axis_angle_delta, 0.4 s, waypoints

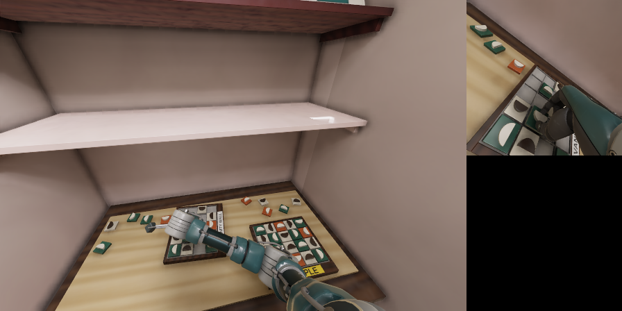R 581 -151 68, 0 1 -100, 87 -49 0, 6, tips 15 31 124, 16 59 125, 7 45 63, -10 42 56, -22 42 51. Base. Camera 127 -57 693, 70 -52 -49, -60 -80 0

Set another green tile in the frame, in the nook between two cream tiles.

position: 0.1 0.0 -0.8; rotation: 0.22 -0.97 0.00 0.7; gripper: 0.0; thumb: 0.2 1.2 -0.3; index: 0.2 -1.2 -0.4; middle: 0.0 0.0 0.0; ring: 0.0 0.0 0.0; little: 0.1 -0.1 0.1
base: 0.0 0.0 0.0
